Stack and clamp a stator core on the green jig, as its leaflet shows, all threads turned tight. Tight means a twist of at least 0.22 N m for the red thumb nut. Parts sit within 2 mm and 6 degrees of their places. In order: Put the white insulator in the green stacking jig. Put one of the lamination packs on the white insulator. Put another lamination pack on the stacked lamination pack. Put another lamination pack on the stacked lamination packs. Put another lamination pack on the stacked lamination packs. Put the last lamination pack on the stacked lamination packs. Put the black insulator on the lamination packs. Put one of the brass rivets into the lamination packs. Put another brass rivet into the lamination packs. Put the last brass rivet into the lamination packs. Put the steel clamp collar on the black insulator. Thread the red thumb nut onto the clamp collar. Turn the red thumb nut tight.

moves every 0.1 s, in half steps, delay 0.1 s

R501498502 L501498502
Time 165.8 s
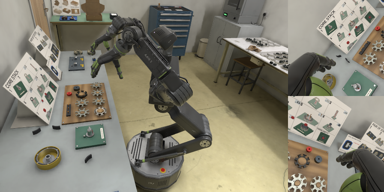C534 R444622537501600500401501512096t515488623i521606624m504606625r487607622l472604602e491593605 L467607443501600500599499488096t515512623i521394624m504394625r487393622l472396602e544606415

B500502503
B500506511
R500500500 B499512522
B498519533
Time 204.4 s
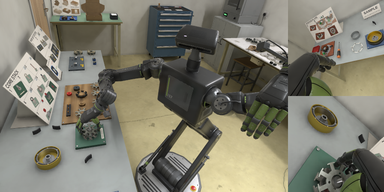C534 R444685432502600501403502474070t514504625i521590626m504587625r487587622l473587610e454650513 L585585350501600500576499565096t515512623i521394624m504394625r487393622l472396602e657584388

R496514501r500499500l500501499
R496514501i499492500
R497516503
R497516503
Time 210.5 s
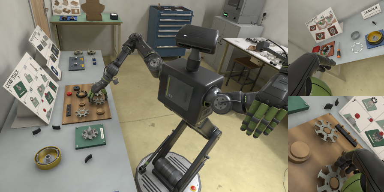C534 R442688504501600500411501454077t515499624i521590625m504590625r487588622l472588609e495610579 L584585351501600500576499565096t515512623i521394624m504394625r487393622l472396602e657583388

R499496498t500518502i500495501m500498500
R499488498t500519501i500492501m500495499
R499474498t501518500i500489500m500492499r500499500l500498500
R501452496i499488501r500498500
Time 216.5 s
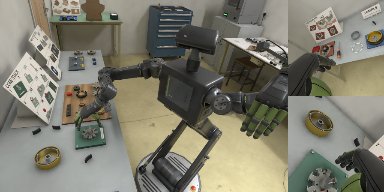C534 R444675436500600500404500472091t515493624i521600625m504600625r487600622l472597606e453644518 L584585350501600500576499565096t515512623i521394624m504394625r487393622l472396602e657584388

R488472614499504498500
R486488629499504498500
R486496634500504500500
R485498632500504500500
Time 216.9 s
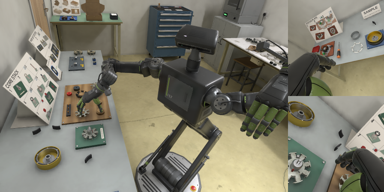C534 R441670461500600500403500475091t515493624i521600625m504600625r487600622l472597606e461637547 L584585350501600500576499565096t515512623i521394624m504394625r487393622l472396602e657584388

R487498631
R488498633502504499500
R486498634e622402601
R486498634499504498500e630410580
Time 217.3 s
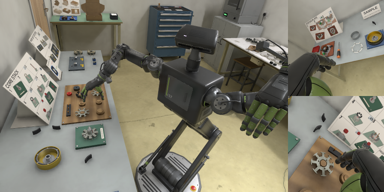C534 R439670490500600500403500477091t515493624i521600625m504600625r487600622l472597606e483617573 L584585351501600500576499565096t515512623i521394624m504394625r487393622l472396602e657584388

R486500634499506498500e625424556
R486504627500506500500e614440539
R488518608
R490532584500502500500
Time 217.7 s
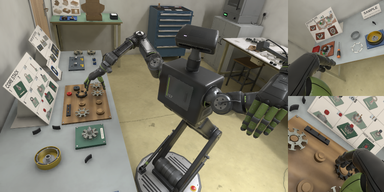C534 R436671518501600499402501481091t515493624i521600625m504600625r487600622l472597606e507604582 L585585351501600500576499565096t515512623i521394624m504394625r487393622l472396602e657584388

R493550552
R495562526
R497562511
R499550502
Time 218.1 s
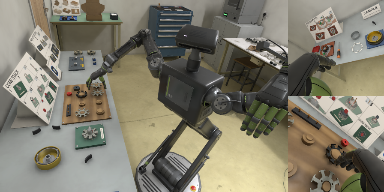C534 R435682528501600499402501481091t515493624i521600625m504600625r487600622l472597606e508604582 L584585351501600500576499565096t515512623i521394624m504394625r487393622l472396602e657583388

R499530498
R499514498
hold
hold
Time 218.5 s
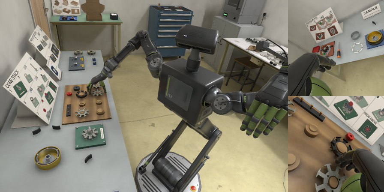C534 R435688528501600499402501481091t515493624i521600625m504600625r487600622l472597606e507606582 L585585351501600500576499565096t515512623i521394624m504394625r487393622l472396602e657583388

hold
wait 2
R498500494
hold
hold
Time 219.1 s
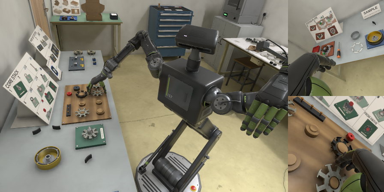C534 R435688528501600499402501481091t515493624i521600625m504600625r487600622l472597606e506606582 L584585351501600500576499565096t515512623i521394624m504394625r487393622l472396602e657584388

hold
R500498500t500511500i500489500m500489500r500490500l500490503
Rt500512500i500488500m500488500r500488500l500488503
Rt500511500i500489500m500488500r500489500l500493502
R498498499t500501500i500501500m501500500r500497500l499503499
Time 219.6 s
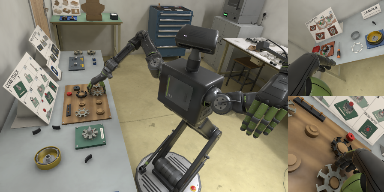C534 R435688528501600499402501481077t516500624i521592625m504592625r487590622l473585610e506606582 L584585351501600500576499565096t515512623i521394624m504394625r487393622l472396602e657584388

Rt500509501i499499500m501500500
R499496498t500517501i499495501m500498500
R499488498t500519501i499492501m500495500
R499476498i500490501m500492500r500498500l500502499
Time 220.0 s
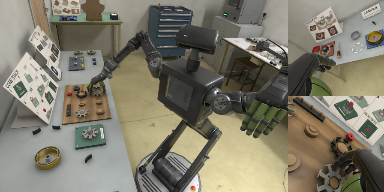C534 R435688528501600499402501481076t515502625i521593625m504593625r487589622l473587610e507606582 L584585351501600500576499565096t515512623i521394624m504394625r487393622l472396602e657584388

R499454496i500489500
R501436489500498500500e519486501
R502434466500492500500
R506446436500484500500
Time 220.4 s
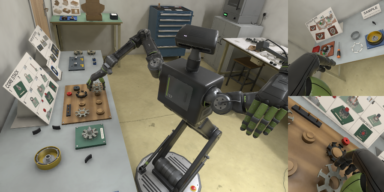C534 R435675525501600499402500479075t515502625i521592625m504592626r487587622l473585610e509603582 L585584351501600500576499565096t515512623i521394624m504394625r487393622l472396602e657583388

R508466402502474499500
R509480376500468500500
R510492366500466500500
R511496363500464500500
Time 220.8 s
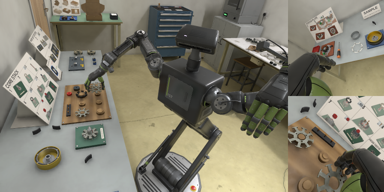C534 R437670504501600500408501461075t515502625i521592625m504592626r487587622l473585610e494610578 L584585351501600500576499565096t515512623i521394624m504394625r487393622l472396602e657583388

R513500362500464500500
R511498363498466501500
R513498362498466499500
R513498362500464500500
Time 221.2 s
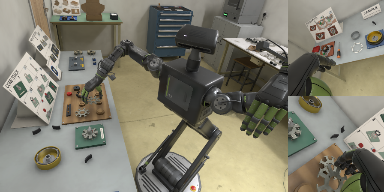C534 R440670471501600500424501436075t515502625i521592625m504592626r487587622l473585610e471628563 L584585351501600500576499565096t515512623i521394624m504394625r487393622l472396602e657584388

R513500362500464500500e421570384
R514500366498466501500e437550381
R512498380498468501500
R511500398500472500500
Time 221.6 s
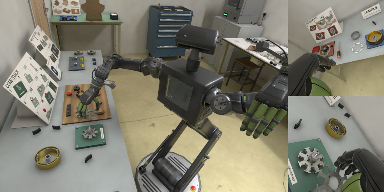C534 R443670446501600500441501420075t515502625i521592625m504592626r487587622l473586610e457640537 L584585350501600500576499565096t515512623i521394624m504394625r487393622l472396602e657584388

R509510433500482500500
R505520461499490502500
R502534485
R501538496498498501500
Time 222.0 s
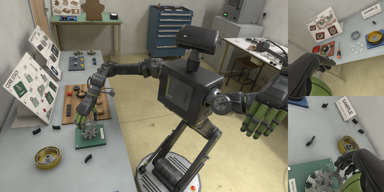C534 R444674432501600500451501413075t515502625i521592625m504592626r487587622l473586610e455644528 L584585350501600500576499565096t515512623i521394624m504394625r487393622l472396602e657584388

R500526500
R499514502
hold
hold
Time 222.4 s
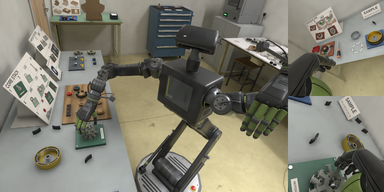C534 R444679432501600500451500413075t515502625i521592625m504592626r487587622l473586610e455646528 L584585350501600500576499565096t515512623i521394624m504394625r487393622l472396602e657584388

hold
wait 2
R501498504
Rt501518500m500493499
hold
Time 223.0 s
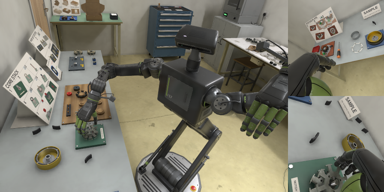C534 R444679433501600500451500413075t515502625i521592625m504592626r487587622l473586610e455646529 L584585350501600500576499565096t515512623i521394624m504394625r487393622l472396602e657584388

hold
R501498502503500503500
R502500501504500507500
R502504499502500508500
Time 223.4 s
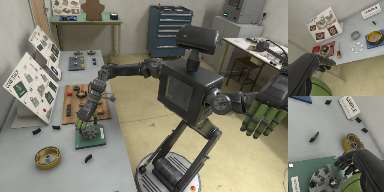C534 R444679433498600502451500413075t516502625i521592625m504592625r487587622l473586610e455646528 L584585350501600500576499565096t515512623i521394624m504394625r487393622l472396602e657584388

R502506499
R501508502
R501508502
R501508502
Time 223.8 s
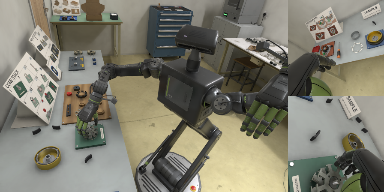C534 R445681433497600502451500413075t516502625i521592625m504592625r487587622l473587610e456647528 L584585350501600500576499565096t515512623i521394624m504394625r487393622l472396602e657584388

R500506500
R498508501
R501510502
R501510502
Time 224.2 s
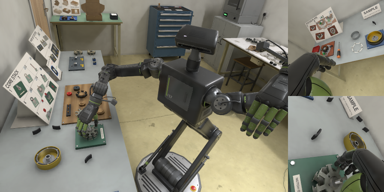C534 R445683433497600502451500413075t516502625i521592625m504592625r487587622l473587610e456648529 L584585350501600500576499565096t515512623i521394624m504394625r487393622l472396602e657584388

R500510500
R500510500
R501508502
R501506502
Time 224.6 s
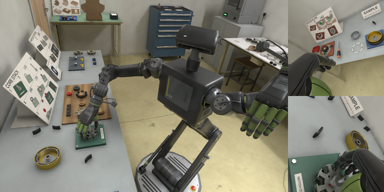C534 R445686433497600502451500413075t516502625i521592625m504592625r487587622l473587610e456648529 L584585350501600500576499565096t515512623i521394624m504394625r487393622l472396602e657584388

R500506500
hold
hold
hold
R501502502t500509501i500495501m500497500l500501500
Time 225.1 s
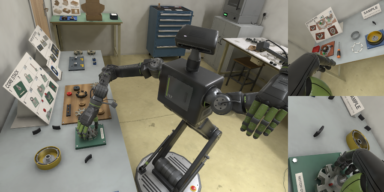C534 R445687433497600501451500413076t516501625i521592625m504593625r487587622l473588610e456649529 L584585350501600500576499565096t515512623i521394624m504394625r487393622l472396602e657584388

Rt500499500i500499500m500499500l500499500
Rt500498500i500502500m500502500r500502500l500502499
Rt500496500i500504500m500504500r500505500l500504499
Rt500494500i500507500m500507500r500512500l500509497
R498496501i500506500r500511500l500508497
R498476501i500503500m500503500l499507497
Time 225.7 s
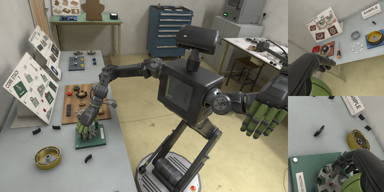C534 R445687433497600502451500413088t516495625i521598625m504598625r487595622l473593608e456649529 L584585350501600500576499565096t515512623i521394624m504394625r487393622l472396602e657584388

R499452502l499505498
R498436515t499500500
R495430533
R490442566499502498500
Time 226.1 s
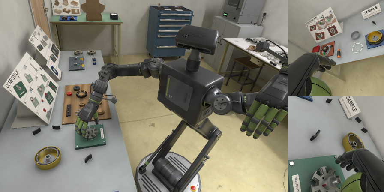C534 R444675436497600502451500413091t515494625i521600625m504600625r487600622l472599605e456644531 L584585350501600500576499565096t515512623i521394624m504394625r487393622l472396602e657584388

R486460598
R483478624499502498500
R482490635499502498500
R481496637499502498500
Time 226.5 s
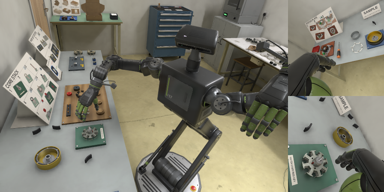C534 R441669457497600501450500413091t515494625i521600625m504600625r487600622l472600605e466633555 L584585350501600500576499565096t515512623i521394624m504394625r487393622l472396602e657584388

R481498637499504498500
R479498638e604410588
R479500638499504498500
R479500640
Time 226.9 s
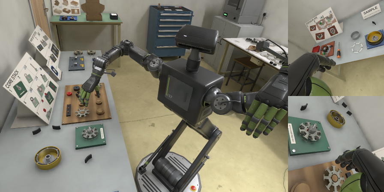C534 R437669490499600500448499415091t515494625i521600625m504600625r487600622l472600605e488614575 L585585351501600500576499565096t515512623i521394624m504394625r487393622l472396602e657584388

R481500637501502498500
R481500637501502498500e576482530
R481500637501504498500e564502525
R481500637
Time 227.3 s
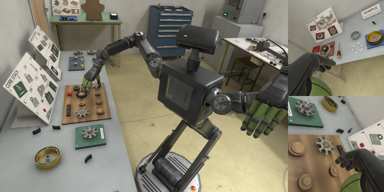C534 R433669517500600500446500416091t515494625i521600625m504600625r487600622l472600605e505609582 L585585351501600500576499565096t515512623i521394624m504394625r487393622l472396602e657584388

R479504634499502498500
R483516618
R486528600502502499500
R490546570
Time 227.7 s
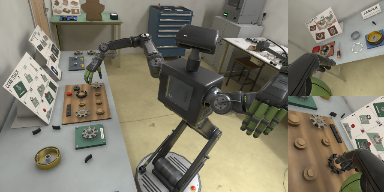C534 R429672547500600499444499417091t515494625i521600625m504600625r487600622l472600605e511613585 L584585351501600500576499565096t515512623i521394624m504394625r487393622l472396602e657584388

R493560540
R496562516502500499500
R499554502
R499536496
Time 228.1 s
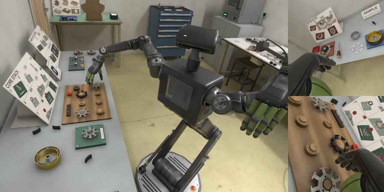C534 R428684553501600499444499417091t515494625i521600625m504600625r487600622l472600605e509617585 L584585351501600500576499565096t515512623i521394624m504394625r487393622l472396602e657583388

R499516496
R499504498
hold
hold
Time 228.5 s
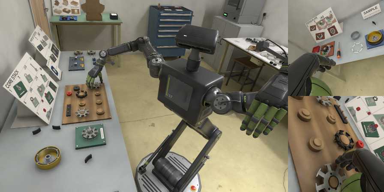C534 R428688552500600499444500417091t515494625i521600625m504600625r487600622l472600605e509617585 L584585351501600500576499565096t515512623i521394624m504394625r487393622l472396602e657583388

hold
hold
R499498496
hold
R499498496
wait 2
R501498498t500504500i500494500m500494500r500495500l500496502
Rt500510500i500488500m500488500r500489500l501490504
R501500498t500510500i500488500m500488500r500489500
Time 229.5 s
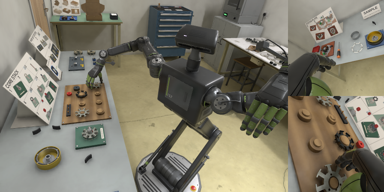C534 R428688552500600499444500417081t515498625i521594626m504594625r487595622l472596607e509617585 L584585351501600500576499565096t515512623i521394624m504394625r487393622l472396602e657583388

Rt500509499i500489500m500489500r500489500l500490502
Rt500503501i499500500m500501500r500497500l500498501
R499496498t500511502i499498501m500501500
R499488498t501518502i499495501m500499500
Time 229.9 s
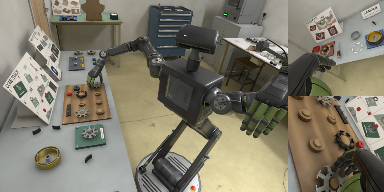C534 R428687552500600499444500417077t515500625i521592626m504593625r487587622l472590609e509617585 L584585351501600500576499565096t515512623i521394624m504394625r487393622l472396602e657583388

R499478498t501518501i500492501m500496500
R499456496t501514501i500490501m501494500
R501438489500502500500t500513500i500489500
R503436468500510500500
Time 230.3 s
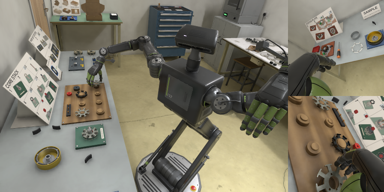C534 R428679551500600499443500418076t515501625i521592626m504593625r487587622l473589609e511615585 L584584351501600500576499565096t515512623i521394624m504394625r487393622l472396602e657583388

R506446442500520500500
R509462412500530500500
R512476392500538500500t500516501i499492501
R512488394500538500500
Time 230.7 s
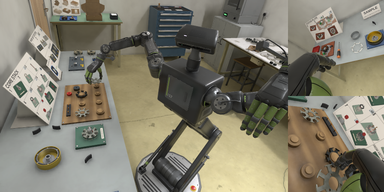C534 R430671534500600500427500432076t515501625i521591625m504592626r487587622l473589609e512604583 L584584351501600500576499565096t515512623i521394624m504394625r487393622l472396602e657583388

R510494407498532501500
R510498414498530499500
R512500413498530499500e457474473
R511500411498530499500e450528492
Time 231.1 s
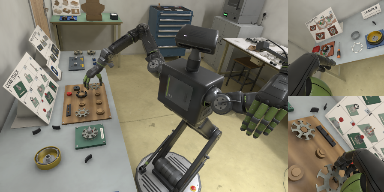C534 R433671515501600500414501450076t515501625i521592626m504593626r487587622l473589609e503593576 L584585351501600500576499565096t515512623i521394624m504394625r487393622l472396602e657583388

R508498414498532501500e440568501
R505496411498532501500e421580488
R507498404500534500500e401592469
R510500401500536500500
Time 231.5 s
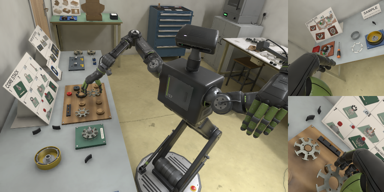C534 R436671493501600500403501475076t515501625i521592626m504593626r487587622l473589609e486610573 L585585351501600500576500565096t515512623i521394624m504394625r487393622l472396602e657584388

R511500405500536500500
R510500409499534498500e398638395
R512500407501532498500e408602373
R513500396502534499500e417564347
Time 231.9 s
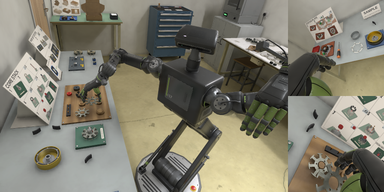C534 R438671473501600499400501500076t515501625i521592626m504593626r487587622l473589609e464637552 L584585351501600500576499565096t515512623i521394624m504394625r487393622l472396602e657584388

R517500389502538499500t501514500i500490500m499494499e428522342
R517498390502536499500e443472352
R514496402502534499500e459434370
R512496413501532502500e474424387
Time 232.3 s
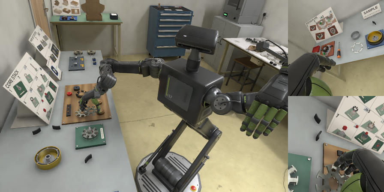C534 R441671453501600500403502524076t515501625i521591625m503592625r487587622l473589609e451633521 L584585350501600500576499565096t515512623i521394624m504394625r487393622l472396602e657584388

R510496416501532502500e488436389
R511498411500532500500e502448382
R510508428500526500500e507468406
R505520455500516500500e508480443
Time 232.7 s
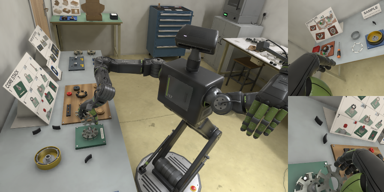C534 R443672435501600501411500546076t515500625i521591625m503592625r487587622l473589609e451622497 L584585350501600500576499565096t515512623i521394624m504394625r487393622l472396602e657584388

R503528480498508499500e506484471
R501534496t500516501i500492501m501496500e503490489
R499528502498500501500e501496496
R499516502e501490498
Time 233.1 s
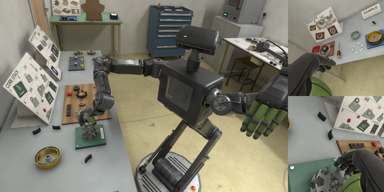C534 R443678432501600500413501549076t515501625i522592626m504592625r487587622l473589609e452620493 L584585350501600500576499565096t515512623i521394624m504394625r487393622l472396602e657583388

R501506502
hold
hold
hold
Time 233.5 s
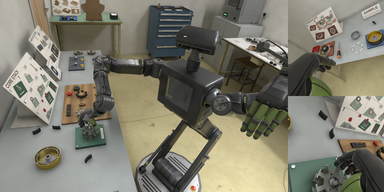C534 R443679432501600500413501549076t515501625i522592626m504593625r487587622l473589609e452619493 L584585350501600500576499565096t515512623i521394624m504394625r487393622l472396602e657584388

hold
hold
R499500504
R500500506
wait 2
